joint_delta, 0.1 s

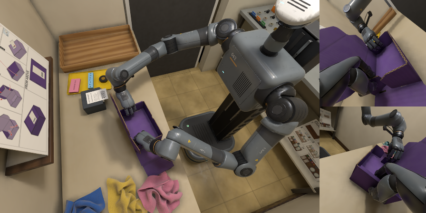R joints 54 37 -41 71 97 -82 -69, 616 -114 38, -1 3 -100, -20 98 4, 3, tips 17 41 121, 25 61 124, 6 61 124, -14 63 120. L joints 21 27 -21 108 46 -65 -29, 608 103 58, 30 -6 -95, -47 86 -20, 1, tips 15 -37 122, 24 -55 126, 6 -56 124, -13 -56 122. Torso joints 608. Base. Camera 617 345 857, -17 -46 -87, -96 29 4

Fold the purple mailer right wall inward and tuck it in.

R500499499499499500499497t503521489i499484493m500490496r500498500 L501500501501501499502504t500502500i500496500m500497500r500497500 B500500500
